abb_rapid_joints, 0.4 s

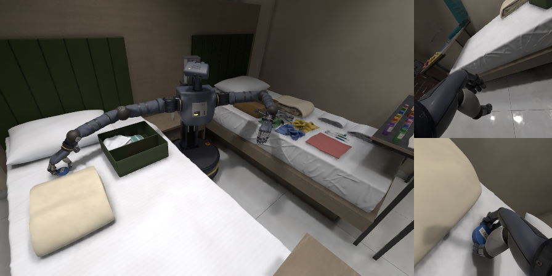R joints 91 84 -104 29 89 -46 21, 333 -919 593, 2 -4 -100, 34 -94 5, 47, tips 16 15 124, 21 75 126, 4 79 125, -13 72 122, -28 73 109. L joints 114 74 -108 103 118 -50 -29, 530 290 701, 11 -13 -98, -62 76 -17, 40, tips 15 -19 124, 21 -75 125, 4 -74 125, -12 -75 121, -27 -77 109. Torso joints 317. Base. Camera 1386 -524 1437, -75 36 -56, 39 92 7
T_ROB_R: MoveAbsJ [90.9,84.4,-104.0,29.4,88.6,-45.7,20.5], vmax, fine, tool0;
T_ROB_R: g_MoveTo 47.1;
T_ROB_R: Set_thumb [15.9,14.6,124.2];
T_ROB_R: Set_index [21.0,75.0,125.6];
T_ROB_R: Set_middle [3.6,78.6,125.1];
T_ROB_R: Set_ring [-12.8,71.8,121.6];
T_ROB_R: Set_little [-28.0,72.9,109.4];
T_ROB_L: MoveAbsJ [113.7,73.7,-108.2,103.3,118.2,-50.0,-29.1], vmax, fine, tool0;
T_ROB_L: g_MoveTo 40.3;
T_ROB_L: Set_thumb [15.0,-19.3,124.4];
T_ROB_L: Set_index [20.9,-74.7,125.4];
T_ROB_L: Set_middle [3.8,-74.5,125.1];
T_ROB_L: Set_ring [-12.2,-74.7,121.4];
T_ROB_L: Set_little [-27.1,-76.7,109.4];
Set_torso [317.1];
Set_base [0.0,0.0,0.0];

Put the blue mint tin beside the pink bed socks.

T_ROB_R: MoveAbsJ [91.3,84.4,-103.8,29.4,88.2,-45.9,20.5], vmax, fine, tool0;
T_ROB_R: g_MoveTo 32.3;
T_ROB_R: Set_thumb [16.6,33.0,121.3];
T_ROB_R: Set_index [20.4,62.3,123.5];
T_ROB_R: Set_middle [3.9,72.8,124.1];
T_ROB_R: Set_ring [-12.6,69.2,121.3];
T_ROB_R: Set_little [-27.9,72.3,109.4];
T_ROB_L: MoveAbsJ [113.9,73.6,-108.1,103.2,118.2,-50.2,-29.0], vmax, fine, tool0;
T_ROB_L: g_MoveTo 40.0;
T_ROB_L: Set_thumb [15.0,-19.4,124.4];
T_ROB_L: Set_index [20.5,-75.4,125.5];
T_ROB_L: Set_middle [3.8,-75.2,125.2];
T_ROB_L: Set_ring [-12.1,-74.7,121.4];
T_ROB_L: Set_little [-27.1,-76.9,109.4];
